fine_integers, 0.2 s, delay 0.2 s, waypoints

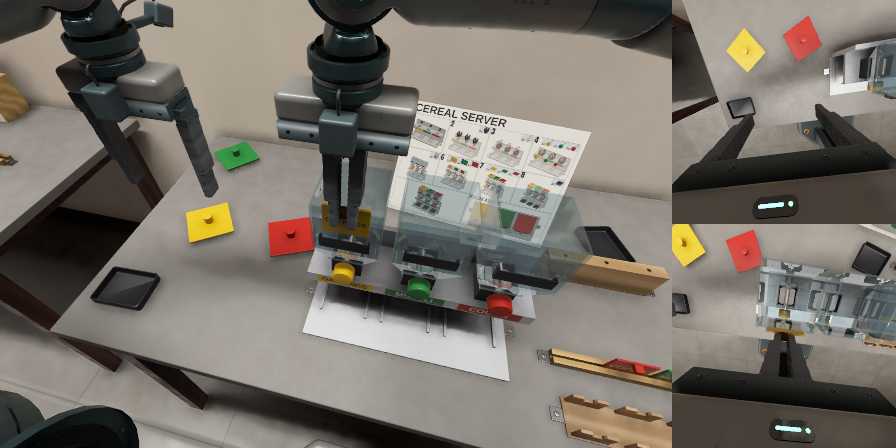R 411 82 331, -2 0 -100, 0 -100 0, 12. L 433 350 317, 0 0 -100, 1 -100 0, 114. Base. Camera 131 22 637, 64 16 -75, 24 -97 0
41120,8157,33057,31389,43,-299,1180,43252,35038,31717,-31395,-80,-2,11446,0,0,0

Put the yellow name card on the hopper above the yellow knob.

41120,8157,31057,31389,11,-294,2,43275,34989,31715,-31387,-80,-4,11446,-33,-11,-5
